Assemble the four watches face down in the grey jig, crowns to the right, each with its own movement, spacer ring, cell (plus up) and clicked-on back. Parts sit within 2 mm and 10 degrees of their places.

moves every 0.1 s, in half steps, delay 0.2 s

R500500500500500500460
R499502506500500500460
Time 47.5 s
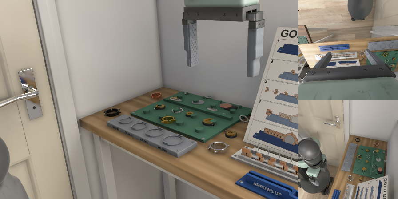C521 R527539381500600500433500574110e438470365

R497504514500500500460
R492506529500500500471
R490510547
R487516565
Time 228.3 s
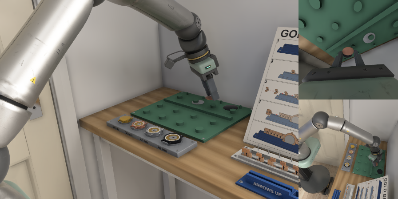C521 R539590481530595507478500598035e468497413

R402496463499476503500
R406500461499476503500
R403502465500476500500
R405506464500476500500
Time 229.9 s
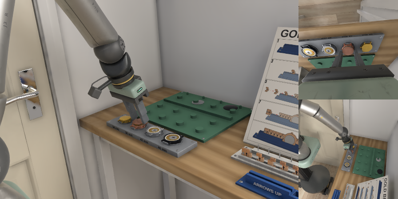C521 R486595460523595521433500574035e443475391

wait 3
R497502499
R497504499
R499504498
R500504500
R500504500
R500504500
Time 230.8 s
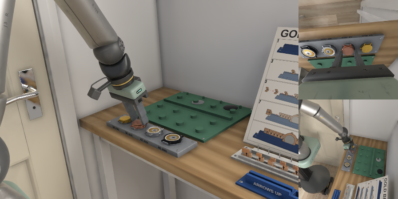C521 R486596460523595521433500574035e443475391

hold
hold
R500502500500500500507
R500500500
hold
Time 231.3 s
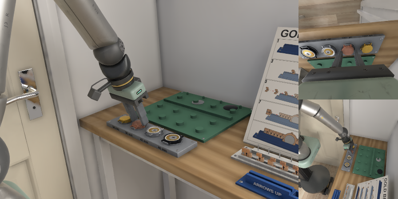C521 R486596460523595521433500574035e444476391

hold
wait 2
R500496500
R500494500500500500471
R499496498498500504500
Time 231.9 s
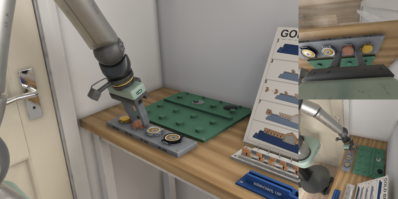C521 R486596460523595521433500574042e444476391

R499500498491500508500
R499502498485500514500
R496502498483500518500
R496502498482500521500
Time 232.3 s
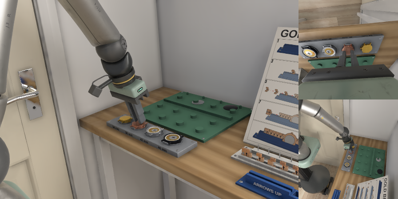C521 R485595460519597517433501574013e445476391

R496500498482500521500
R496500498485500517500
R498500497489500512500
hold
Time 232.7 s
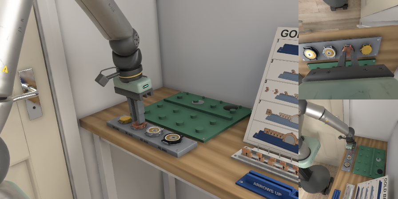C521 R485595459504600504433500574013e451479394

R500502500
R500504500
R500506500
R500510500
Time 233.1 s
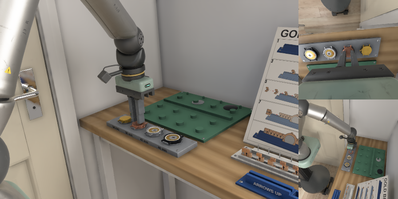C521 R484596459500600500433500574013e453480396

R500512500
R500520500
R500526500
R500532500
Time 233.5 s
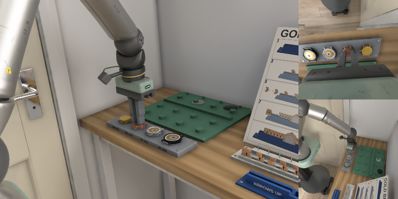C521 R484596459501600500433500574013e454480396

R500536500
R500538500
R500540500
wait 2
R500532500
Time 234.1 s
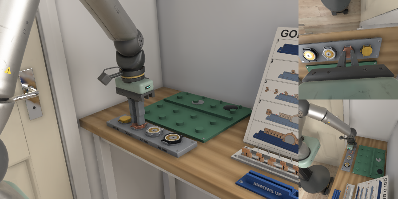C521 R484597459501600501433500574013e454481397

R500522500
R500514500
R500506500
R500504500
hold
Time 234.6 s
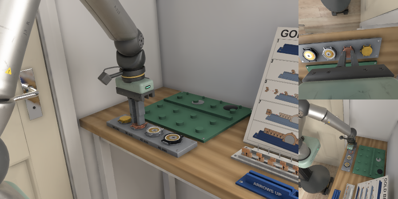C521 R484597459500600500433500574013e454481396

hold
R500500500
R501494502500500500534
R506484506
R516476514
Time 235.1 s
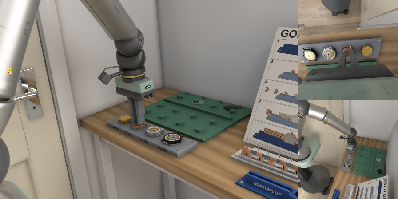C521 R484596459500600500433500574019e454480396

R532474527
R547478539
R561484551
R572488561
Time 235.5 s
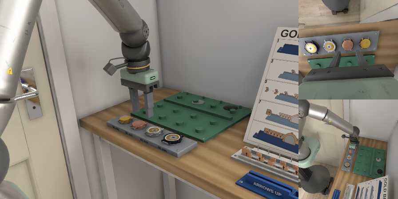C521 R489591464500600500433500574047e455481396

R577494564e555548541
R578498566
R577504564
R574508567
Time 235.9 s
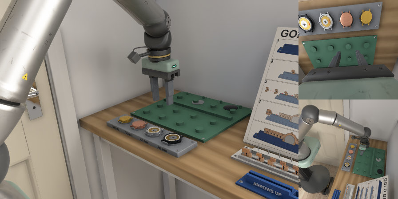C521 R505589477500600500433500574047e464489404

R574512564
R572518561
R561522554
R549526542
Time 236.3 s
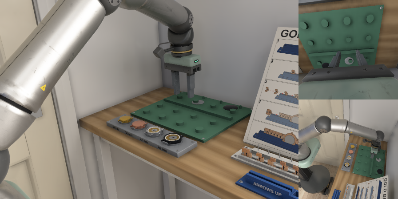C521 R522591491500600500433500574047e475505416

R533526529
R521524518
R510516508
R504510502500498500500
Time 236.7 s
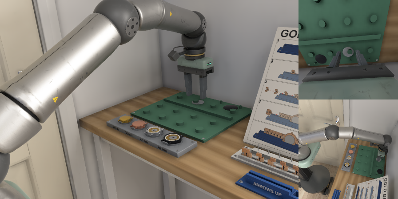C521 R531596499500600500433500574047e481521425

hold
R500502500
hold
hold
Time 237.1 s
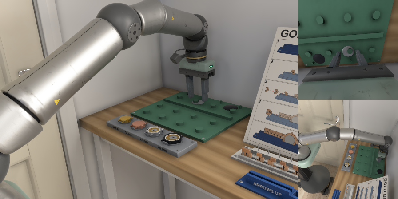C521 R532598500500600500432500573047e481524427

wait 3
R500502500
R500506500
R500508500500502500500
R500510500
R500510500
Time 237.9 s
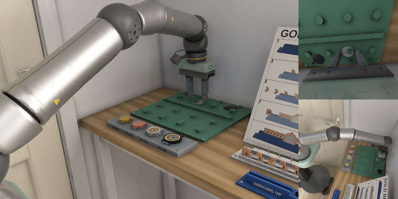C521 R532599500500600500432500574047e481524427

R500510500
R500508500
hold
R500502500
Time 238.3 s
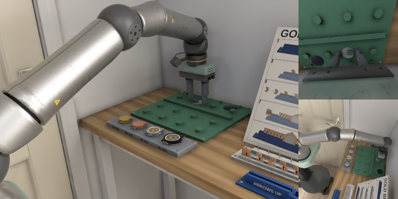C521 R532601500500600500433500574047e482525427

R500502500500500500489
hold
hold
hold
hold
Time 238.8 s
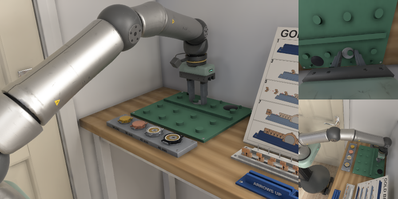C521 R532601500500600500433500574039e482525427

hold
R500496500
R500490500
R499478498
R496470493
R486466478
R473464462
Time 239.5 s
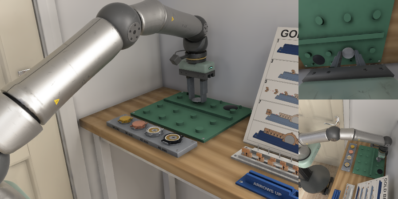C521 R532598500500600500433500574039e481524427

R459468441
R447474425
R441480416
R438486414
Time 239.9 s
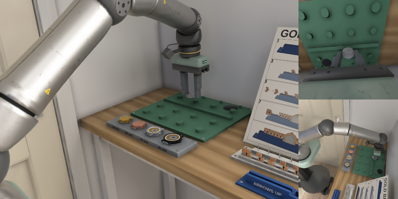C521 R525591489500600500433500574039e478510419

R437494412
R438500411e459438433
R438506411
R440510415
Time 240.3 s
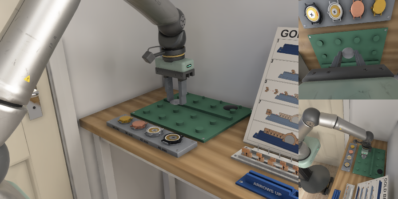C521 R511589470501600500433500574039e468491404

R444514424
R454518437
R469520456
R480520472
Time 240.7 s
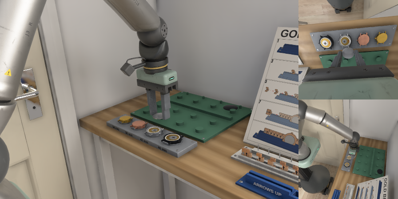C521 R499591453501600500433500574039e459481392

R491516487
R497512495
hold
R500502500
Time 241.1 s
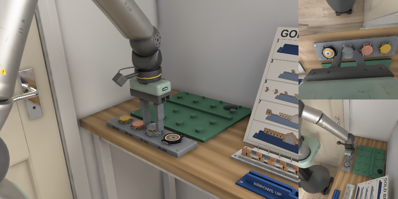C521 R495595447500600500433500574039e456479389

hold
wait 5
R501502502
R501504502
R501504502
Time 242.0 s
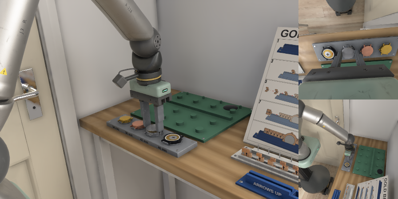C521 R495596447500600500433500574039e456479390

R500504500
R500504500
R500504500
hold
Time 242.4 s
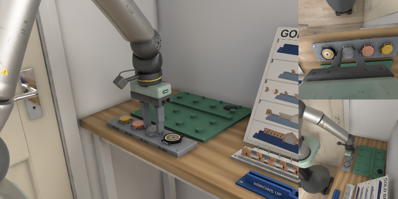C521 R495597447500600500433500574039e457479390

R500502500
hold
hold
R500502500500500500507
R500500500
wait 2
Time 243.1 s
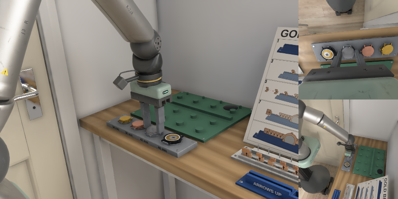C521 R495597447500600500433500574046e457479390

hold
hold
R500496500
R500492500500500500472
R500492500
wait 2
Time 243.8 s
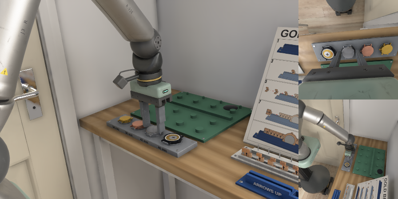C521 R495596447500600500433500574035e456479390

R500502500
R500504500
R500506500
R500508500
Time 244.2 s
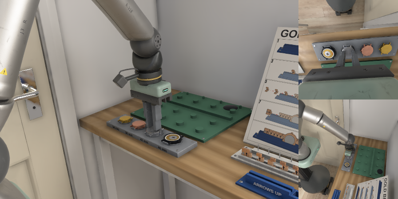C521 R495596447500600500433500574018e456479390

R500512500
R500520500
R500526500
R500530500
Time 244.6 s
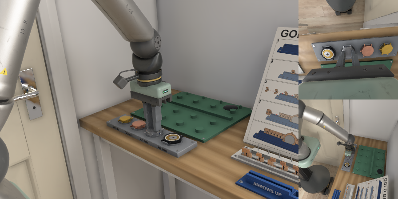C521 R495596447501600500433500574018e457479390

R500536500
R500538500
R500542500
hold
R500540500
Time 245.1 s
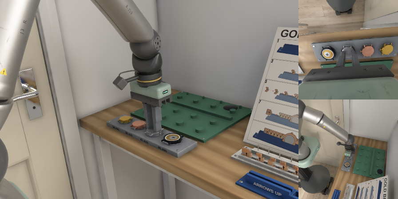C521 R495597447501600500433500574018e457479390

R500532500
R500524500
R500514500
R500506500
R500504500
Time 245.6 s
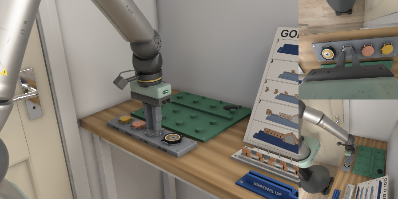C521 R495597447500600500433500574018e457480390

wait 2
R500500500
R501494502500500500534
R509484506
R523476514
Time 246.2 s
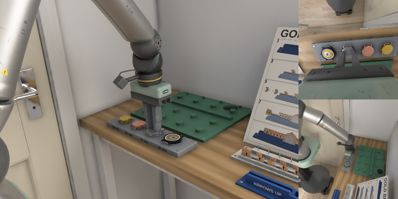C521 R495596447500600500433500574018e457479390

R542474525
R562478536
R577484546
R587490551
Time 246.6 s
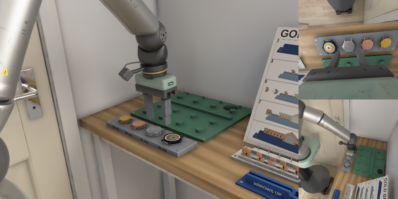C521 R500592451500600500433500574052e458480391

R591494553
R592498555
R591504556
R591508556502500499500
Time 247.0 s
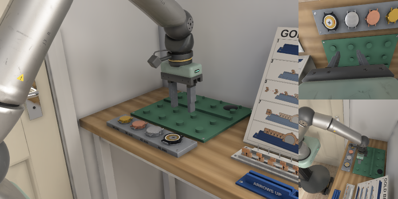C521 R519589461500600500433500574052e469489398

R592512555
R591516553
R578520547
R564524540
